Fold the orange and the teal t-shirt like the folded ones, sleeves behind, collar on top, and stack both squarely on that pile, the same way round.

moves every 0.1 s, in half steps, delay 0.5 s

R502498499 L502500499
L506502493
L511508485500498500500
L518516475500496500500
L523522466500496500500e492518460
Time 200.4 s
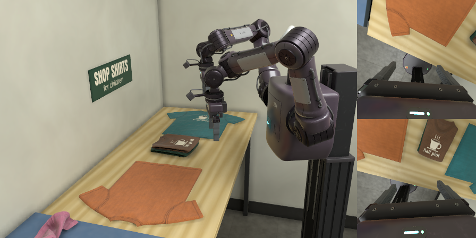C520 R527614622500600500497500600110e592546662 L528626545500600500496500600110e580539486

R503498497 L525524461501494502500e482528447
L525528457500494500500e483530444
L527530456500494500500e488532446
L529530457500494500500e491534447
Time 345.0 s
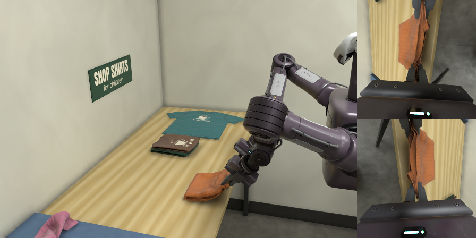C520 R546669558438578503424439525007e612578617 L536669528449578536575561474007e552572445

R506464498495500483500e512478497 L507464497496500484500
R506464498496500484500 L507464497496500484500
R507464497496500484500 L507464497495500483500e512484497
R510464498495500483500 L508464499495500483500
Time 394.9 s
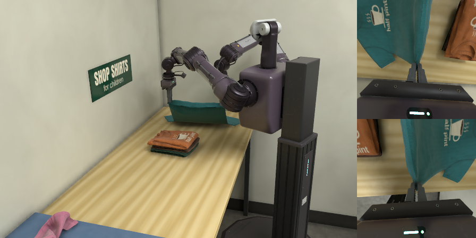C520 R553645693500600500532500595005e616556729 L482645717500600500467500405004e516571647

R501458497e496462500 L500458496e505466507
R501460497e496462500 L500462496e503468507
R501460497e496462500 L502460495e503468507
R501460497e496462500 L502458495e505466507
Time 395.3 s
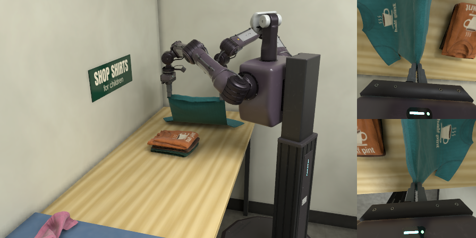C520 R553635693500600500532500595005e617547729 L482635717500600500467500405004e516561647

R501460497e496462500 L502460495e503468507
R501458497e496460500 L503460497e503468507
R501456497e496460500 L502458495e505464507
R501458497e496462500 L502458495e505466507
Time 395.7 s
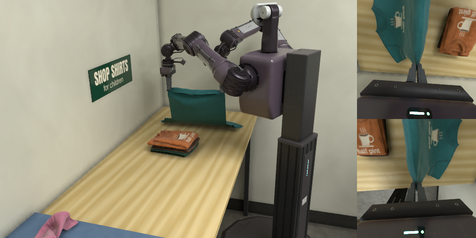C520 R553625693500600500532500595005e617538729 L482626717500600500467500405004e517552647

R501462497e496462500 L502462495e502468506
R501462497e496462500 L502464495e502468506
R501458497e496462500 L502458495e505468507
R501458497e496462500 L502458495e506468508
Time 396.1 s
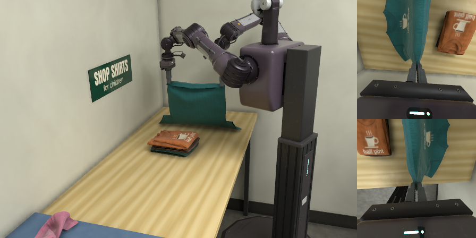C520 R553616693500600500532500595005e617529729 L482616717500600500467500405004e517543647

R501460497e496462500 L502460495e503468507
R501462497e496462500 L502464495e503468507
R501458497e496462500 L502460495e505468507
R501460497e496462500 L502460495e505468507
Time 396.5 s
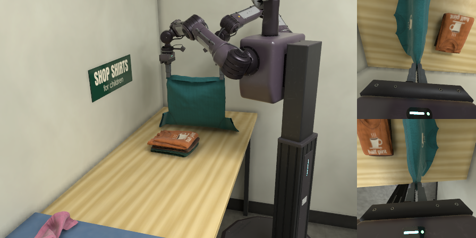C520 R553607693500600500532500595005e617520729 L482608717500600500468500405004e517534647

R501462497e496464502 L502462495e503468507
R503460497e496462502 L502460495e503468507
R503458497e496460500 L502458495e503466507
R501456497e496458500 L502456495e505466507
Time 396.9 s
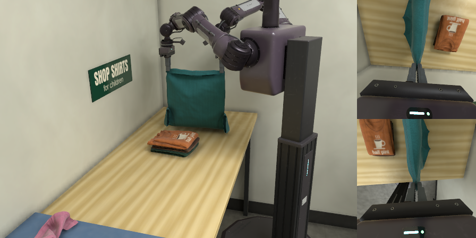C520 R553599693500600500532500595005e617511729 L482599717500600500468500405004e517525647

R501458497e496460500 L502458495e505466507
R501458497e496462500 L502460495e505466507
R501460497e496462500 L502460495e505468507
R501458497e496462500 L502460495e506468508
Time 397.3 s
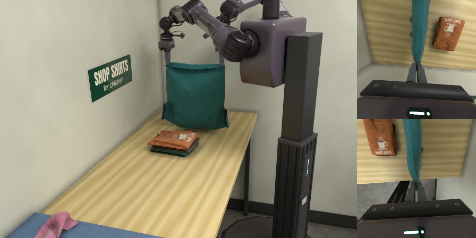C520 R553590693500600500532500595005e617502729 L482590717500600500467500405004e516516647

R501458497e496462500 L504460494e503468507
R501460497e496462500 L504462494e503468507
R503464497e494462501 L502464495e503470507
R503468497e492464501 L502468495e501470508
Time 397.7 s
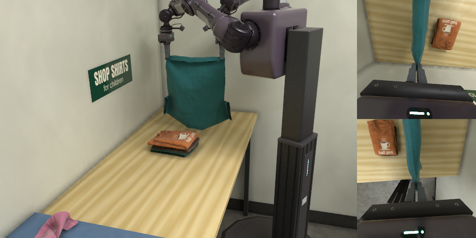C520 R553581693500600500532500595005e617493729 L481581717500600500468500405004e517507647

R501474497e492470501 L502474495e501476506
R501482497e494480501 L502482495e501488506
R501490497 L502490495e503498507
R501494497
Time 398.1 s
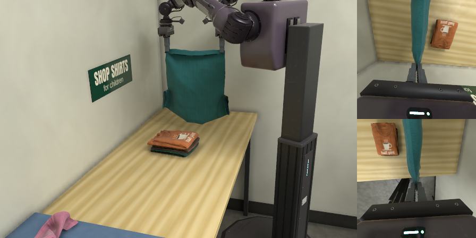C520 R553572694500600500532500595005e617484729 L482572717500600500468500405004e516498647

hold
hold
hold
hold
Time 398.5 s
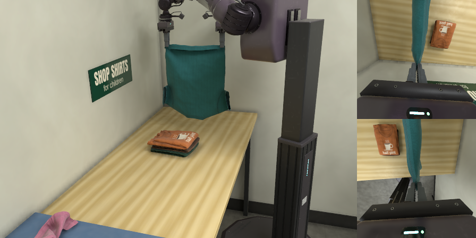C520 R553567693500600500532500595005e616479730 L482567717500600500467500405004e516494647

hold
hold
hold
hold
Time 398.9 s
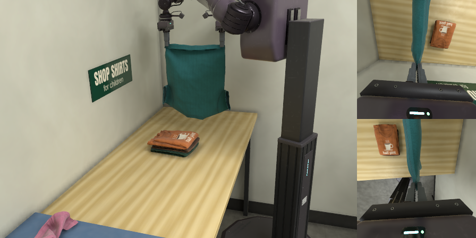C520 R553567694500600500532500595005e616479730 L482567717500600500467500405004e516493647

hold
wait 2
R504498498500498500500 L503498488500496500500
R507498501500494500500 L504498483500494500500
R510496502500490500500 L504498479500492500500
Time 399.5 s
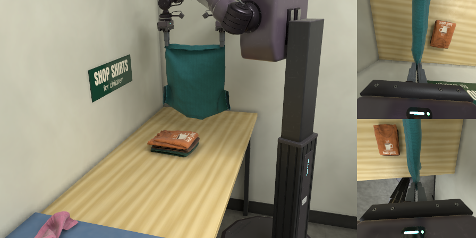C520 R553567694500600500532500595005e616479730 L482567717500600500467500405004e516493647

R512496503502490499500 L504498474500490500500
R513496505502488499500 L505498470500486500500
R514496507500486500500 L506498469499486498500
R517496508500484500500 L507496466499484498500e486486471
R517496510500482500500 L510494463500482500500
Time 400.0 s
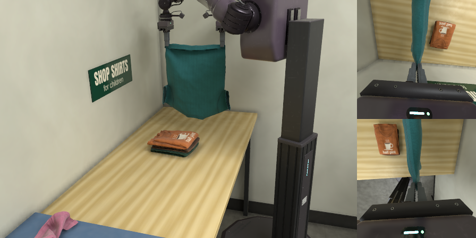C520 R554567694500600500529500596005e618479730 L482567716500600500470500404004e513492644

R515496511500482500500 L511494460500482500500
R515496511500482500500 L511496460500482500500
R515496511500480500500e519488494 L511496460500480500500e484488468
R514496512500480500500e520478485 L512496462500480500500e491484469
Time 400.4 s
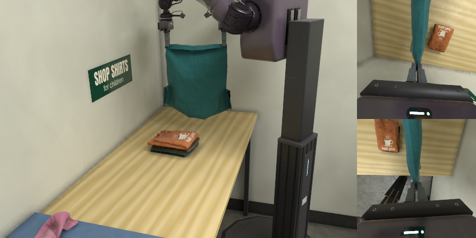C520 R557566696500600500519500598005e621479731 L483567710501600500480500402003e509489638

R512496512502482499500e515486489 L514496461500480500500e489490470
R512496512500482500500e512496497 L514496461500482500500e486496471
R512494512500482500500 L514496461500482500500e486498471
R510496513500480500500 L515496463500480500500e492492471
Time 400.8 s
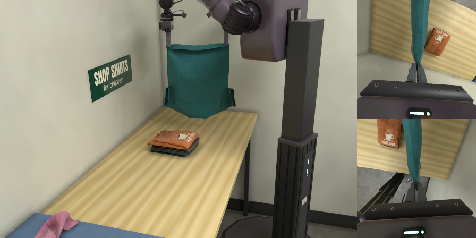C520 R560566699500600500505500600005e626478731 L485566703500600500494500400003e503485628

R510496513500480500500 L517496462499480498500e497486473
R509496511502482499500 L519494464499482498500
R508496509502482499500 L521496463500482500500
R507496510500482500500 L519496464500480500500
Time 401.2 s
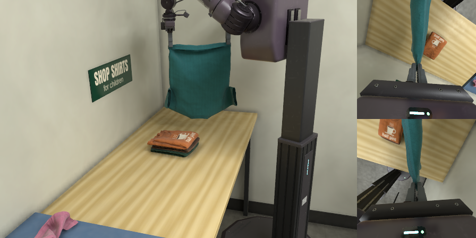C520 R562565703500600500490500600005e631477730 L488565695500600500509500400003e500483620

R505496511500482500500 L519496464500480500500
R505496513500482500500 L522496465500482500500e500490474
R505494511500480500500 L522496465498482501500e507482475
R505494511500480500500 L524494464500480500500e502490475
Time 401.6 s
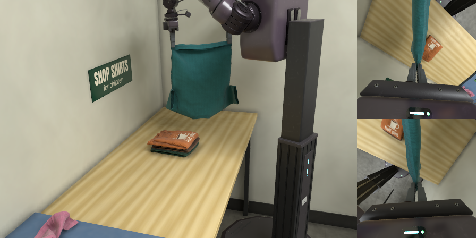C520 R564565706501600500476500597005e633476730 L491565687500600500523500403003e498481612

R502496510500482500500 L526496465499480498500
R501496508501482502500 L524496466499482498500
R499496509503482501500 L523496466500482500500
R499496509502482499500 L525496467500480500500
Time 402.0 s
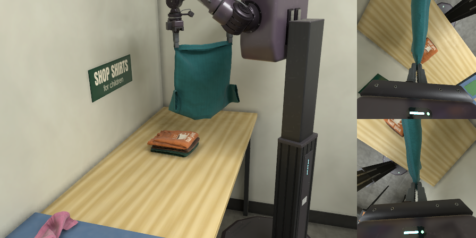C520 R565564709501600500462500592005e635476730 L495564680500600500537500407003e498479604

R499496509500480500500 L527496467500480500500e506492478
R499496507500480500500 L527496467500482500500e512484477
R501496506500484500500 L527494471500484500500e507490482
R500496504500486500500 L524496475499484498500
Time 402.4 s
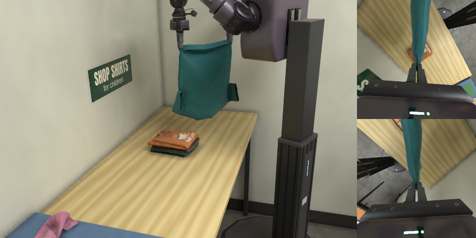C520 R565563711500600500449500586005e636476730 L501563672500600500551500414003e497479597

R499498503500488500500 L522498480499486498500
R497498503500488500500 L518498481500488500500
R499498503500490500500 L513496486500492500500
R500498500500494500500 L512498488500494500500
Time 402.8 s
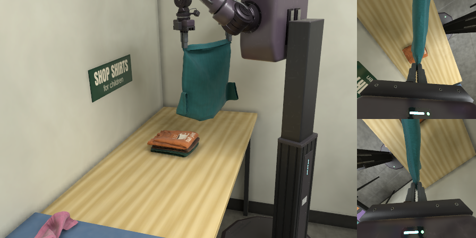C520 R564563714500600501437500577005e636476729 L506563666500600500562500422003e498477591

L509498492
L505498496500498500500
hold
R502498499
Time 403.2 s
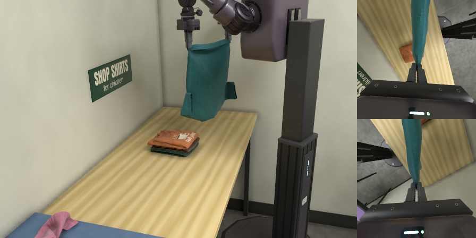C520 R564562715500600500430500571005e636476729 L510562662501600500570500428003e497478588

hold
hold
L502498499
L503498501
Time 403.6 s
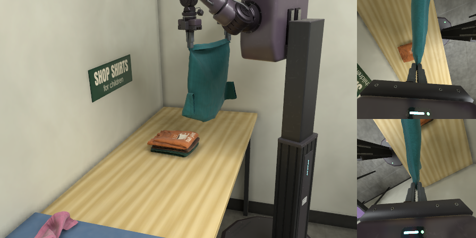C520 R564562715500600500428500570005e636476729 L511562660501600500572500430003e497478588

hold
L504498498
hold
hold
hold
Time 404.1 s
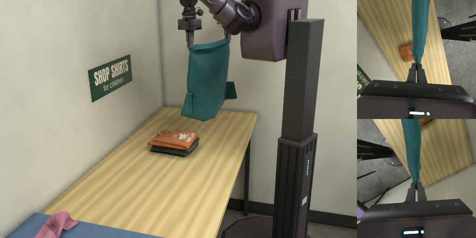C520 R563562715501600500428500570005e636475729 L511562661501600500571499430003e497478588

hold
B499501501
B495506505
B489512510
B483519515
B477526520
B471532525
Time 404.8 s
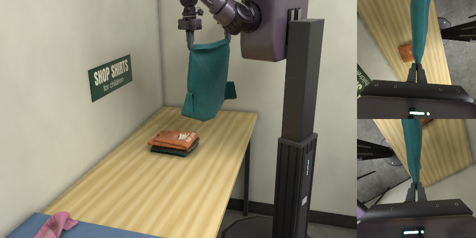C520 R563562715500600500428500570005e636475729 L512562661501600500571499430003e497478588

B466536529
B463540532
B460543535
B457546537
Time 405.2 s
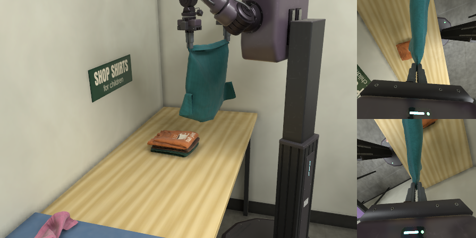C520 R560562707500600500426500567005e630475719 L510562651501600499574499433003e498478572

B454548539
B454549540
B454549540
B454549539
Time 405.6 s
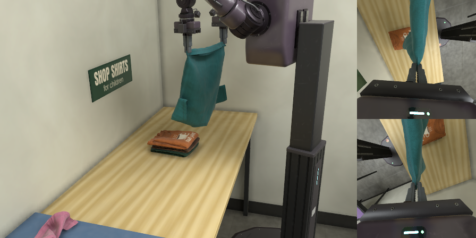C520 R552562677500600500420500560005e621475697 L507562617501600500580500440003e504478538

B455547538
B458544536
B462541534
L503498507498500501500 B466537530
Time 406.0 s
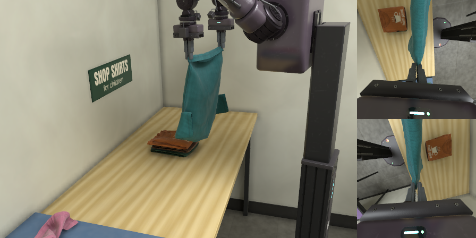C520 R546562641500600500413500550005e612475669 L509562575501600500587499450003e515478496

B470533526
B475527522
B480521517
B486515512
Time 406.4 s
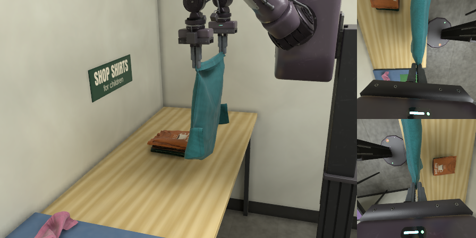C520 R544562604500600501408500540005e606475641 L515562535501600501592500460003e530478459

B493509507
hold
hold
hold
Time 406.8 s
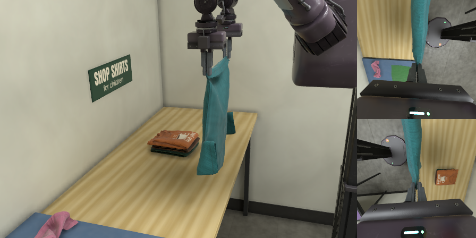C520 R545562581500600501405500532005e604476624 L522562510501600500595500467003e541478438

hold
hold
hold
hold
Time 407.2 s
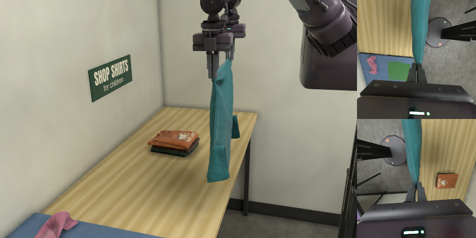C520 R546562576500600501405500531005e604476621 L523562504501600500595500469003e543478434

hold
hold
hold
hold
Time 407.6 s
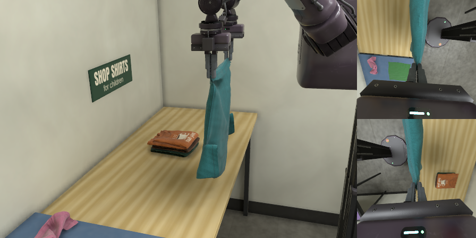C520 R546562577500600500405500531005e604475621 L523562505501600500595499469003e543478434

hold
hold
hold
hold
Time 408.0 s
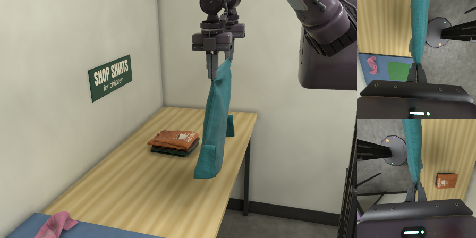C520 R546562576500600501405500531005e604475621 L523562505501600500595499469003e543478434

hold
hold
hold
hold
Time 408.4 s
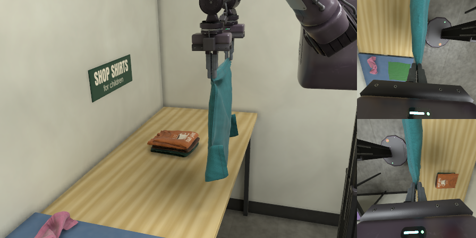C520 R546562576500600501405500531005e604475621 L523562505501600500595499469003e543478434

hold
hold
hold
hold
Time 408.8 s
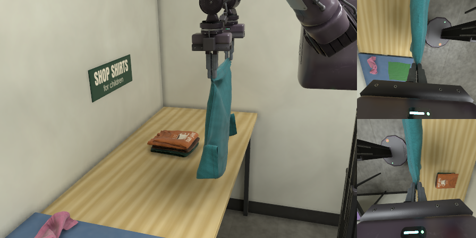C520 R546562577500600500405500531005e604475621 L523562505501600500595499469003e543478434

hold
hold
hold
hold
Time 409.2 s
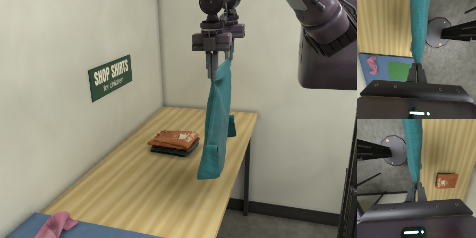C520 R546562576500600501405500531005e604475621 L523562505501600500595499469003e543478434

hold
hold
hold
hold
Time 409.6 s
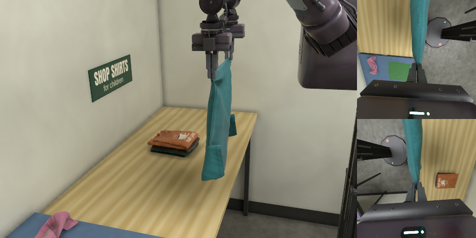C520 R546562576500600500405500531005e604475621 L523562505501600500595499469003e543478434

hold
hold
hold
hold
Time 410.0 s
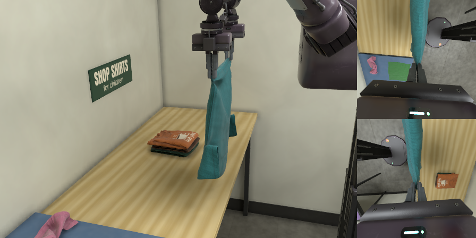C520 R546562576500600501405500531005e604475621 L523562505501600500595499469003e543478434

hold
hold
hold
hold
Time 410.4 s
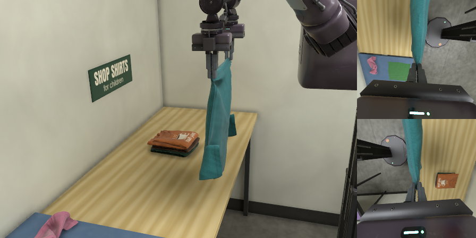C520 R546562576500600501405500531005e604475621 L523562505501600500595499469003e543478434

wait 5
R504500498 L504500498
R504508498e495510498 L504508498e497510503
R502524499e497526497 L502524499e497526503
R502540499e495540498 L502540499e497540503
R502548499e494546501 L502548499e495546504
R502548499e494546501 L502548499e495544504
R502542499e496542500 L504542498e497542503
R504540500e497540499 L504538498e497540503
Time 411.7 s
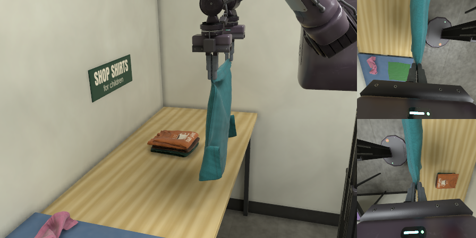C520 R546565576500600500405500531005e604478621 L523565505500600500595500469003e543481434

R504536500e497540499 L504536498e497540503
R504532498e497538497 L502534499e499538503
R502524499e500534496 L502524499e503534503
R502510499
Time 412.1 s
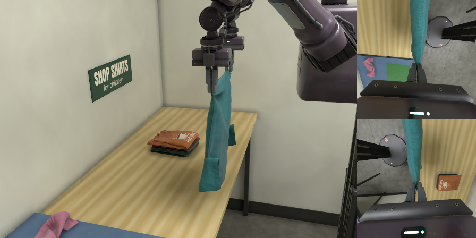C520 R546576576500600500405500531005e603488621 L523576505501600500595499469003e542491434

hold
hold
hold
hold
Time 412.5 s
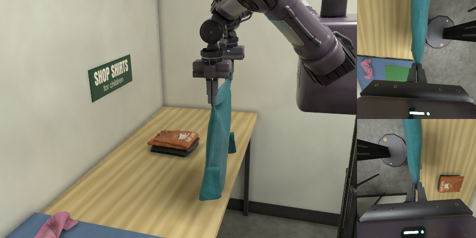C520 R546583577500600500405500531005e604496621 L523583505501600500595499469003e543499433

hold
hold
hold
hold
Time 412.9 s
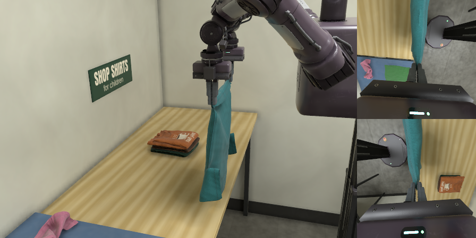C520 R546583576500600501405500531005e604497621 L523583505501600500595499469003e543499433

R501504497 L502504499
R501510497 L499508498
R499512498 L497512497
R497514499499502498500 L495514498
R497516499 L493516499500500500500
R497518499 L491516499499502498500
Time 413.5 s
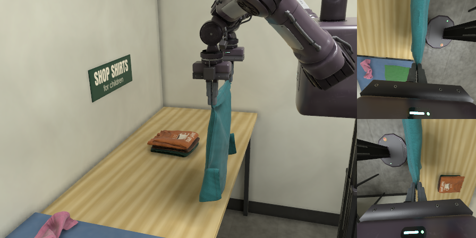C520 R546584576500600500405500531005e604497621 L523584505500600500595500469003e543499434

R496518500499500498500 L491518499
R492520501 L490518502
R488520503 L487518505500500500500
R484518504499500498500 L483520507499500498500
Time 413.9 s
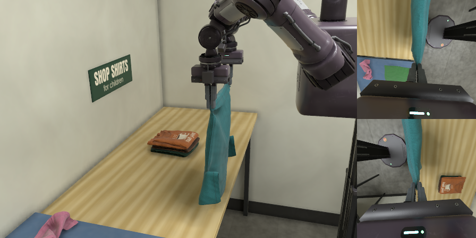C520 R545587576501600500405501532005e602498621 L522587505501600500595499469003e541501434

R482518508 L481520506
R476520510499500498500 L477522508499500498500
R473522509 L475522508499500498500
R473522509499500498500 L475522508
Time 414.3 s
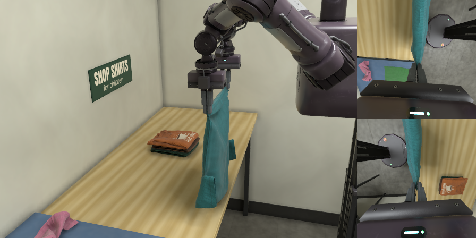C520 R542592576502600500405502532005e598500621 L519591505502600499595498468003e539502436

R475522508 L475522508499500498500e488506527
R477522508499500498500 L475522508
R477522508e471524497 L478522509499498498500
R477522508499500498500e470526500 L478522509
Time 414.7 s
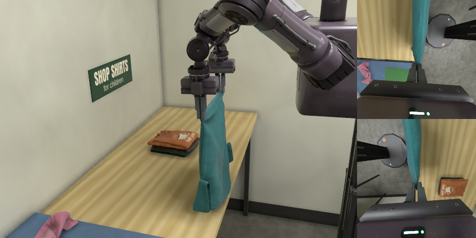C520 R537596579504600499405504532005e593502620 L513596507504600499595496468003e536504440

R477524508e472520495 L477522508501500497500
R477524508e474516489 L477524508
R477522508499500498500e475514487 L477524508499500498500
R477520508 L477522508
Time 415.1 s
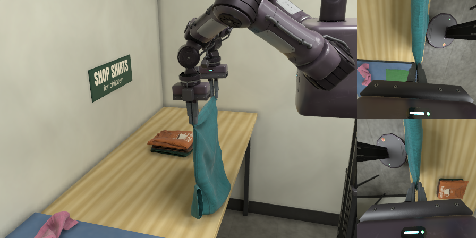C520 R531602580506600498405506532005e587506618 L507602509505600498595494468003e533506445

R478522509e473526492 L477522508499500498500e483526527
R477524508499500498500e472534495 L475522508e480534524
R477524508e470530491 L475522508e482530525
R477522508 L478524509499500498500
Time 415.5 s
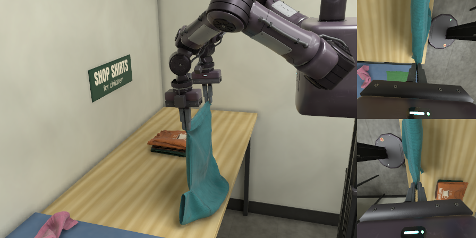C520 R525607582507600498405508532005e582509617 L501607511507600498594492468003e530509450

R477522508500500500500 L479524507
R479524507499500498500 L479524507
R479524507 L478522509500500500500
R480524509 L477524508499500498500
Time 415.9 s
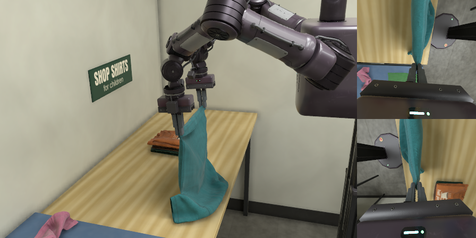C520 R519613584509600497406510532005e577515615 L495612513509600497594491468003e526515455

R477524508499500498500 L477524508e487536530
R477524508e473536483 L479524507499498498500e487538530
R479524507e474538485 L479524507
R480524509500500500500 L479524507
